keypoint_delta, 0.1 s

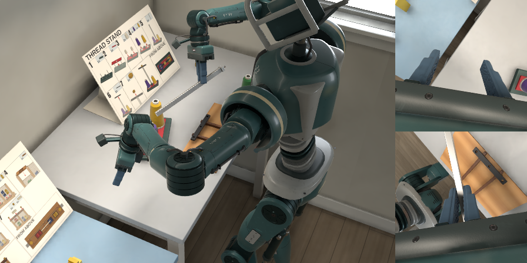R 26 1168 1485, 8 87 -48, -46 46 76, 9. L -225 1201 1083, -34 94 2, 4 0 100, 67. Base. Camera 1404, 1 69 72, 100 -1 0

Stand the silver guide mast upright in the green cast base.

R482475501503496497517490484 L500500500 B500500500
